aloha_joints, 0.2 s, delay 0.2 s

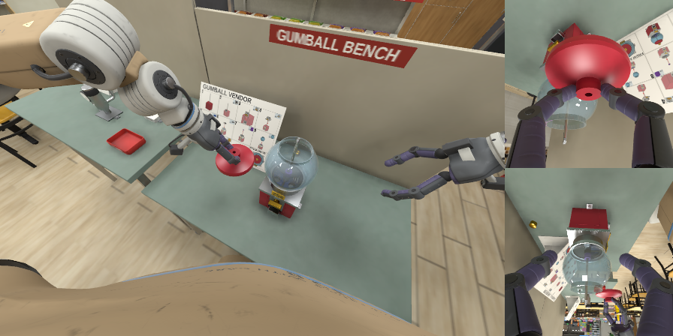R joints 124 75 -108 129 -65 22 -6, 334 -287 334, 19 46 -86, -93 38 0, 76, tips 0 -47 146, 0 46 146. L joints 102 34 -86 124 -69 -4 35, 382 94 316, 27 -41 -87, 84 55 0, 25, tips 0 21 145, 0 -20 146. Torso joints 565. Base. Head 6 54. Camera 90 7 664, 58 7 -81, 11 -99 0
[1.772, 0.586, -1.508, 2.158, -1.202, -0.068, 0.614, 0.19, 0.000, 0.021, 0.145, 0.000, -0.020, 0.146, 2.170, 1.312, -1.880, 2.249, -1.141, 0.377, -0.109, 0.60, 0.000, -0.047, 0.146, 0.000, 0.046, 0.146, 0.565, 0.000, 0.000, 0.000, 0.113, 0.948]

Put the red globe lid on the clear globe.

[1.950, 0.369, -1.485, 1.900, -1.205, 0.139, 0.581, 0.08, 0.000, 0.005, 0.139, 0.000, 0.002, 0.137, 2.168, 1.313, -1.881, 2.250, -1.139, 0.375, -0.110, 0.61, 0.000, -0.047, 0.146, 0.000, 0.046, 0.146, 0.566, 0.000, 0.000, 0.000, 0.112, 0.948]
